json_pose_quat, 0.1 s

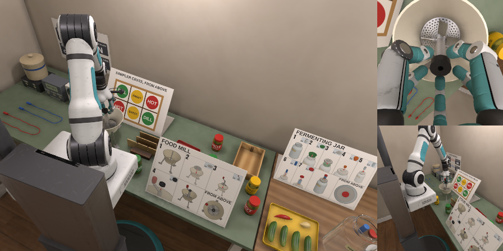R 486 253 992, 0 0 -100, -89 45 0, 42, tips 0 -29 147, 27 -9 146, 17 24 147, -18 24 147, -27 -9 147. Base. Camera -347 -399 1924, 69 16 -71, 32 -94 10
{"arm": {"position": [0.486, 0.253, 0.992], "rotation": [0.001, 0.525, -0.851, 0.000], "gripper": 0.042, "thumb": [0.000, -0.029, 0.147], "index": [0.027, -0.009, 0.146], "middle": [0.017, 0.024, 0.147], "ring": [-0.018, 0.024, 0.147], "little": [-0.027, -0.009, 0.147]}, "base": [0.000, 0.000, 0.000]}

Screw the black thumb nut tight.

{"arm": {"rotation": [0.001, 0.703, -0.711, 0.001], "gripper": 0.035, "thumb": [0.000, -0.024, 0.147], "index": [0.023, -0.008, 0.146], "middle": [0.015, 0.020, 0.147], "ring": [-0.015, 0.020, 0.147], "little": [-0.023, -0.008, 0.147]}}
